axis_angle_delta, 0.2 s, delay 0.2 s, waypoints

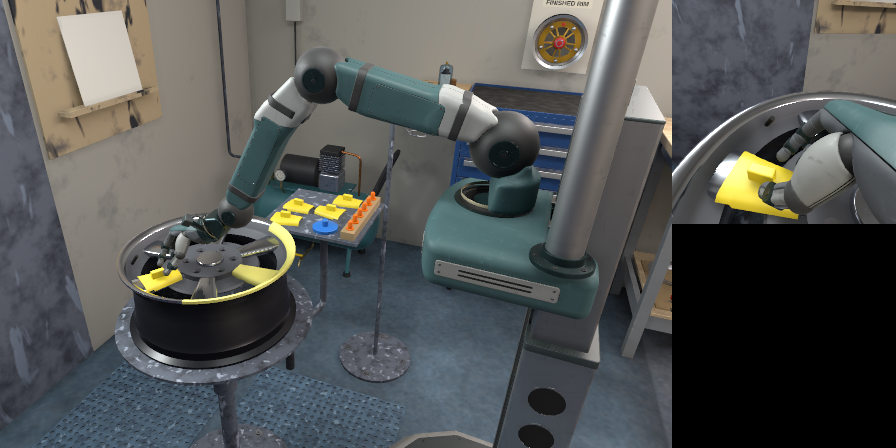R 748 121 63, 33 52 -79, 85 -53 1, 17, tips 15 25 124, 15 70 126, 7 43 72. Base. Camera 1 873 698, 34 -82 -46, -92 -40 2

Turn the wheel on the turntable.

position: -6.0 -1.7 4.6; rotation: 0.58 0.12 0.80 0.2; gripper: 1.8; thumb: 0.0 0.0 0.0; index: 0.0 0.0 0.0; middle: 0.0 0.0 0.2
base: 0.0 0.0 0.0
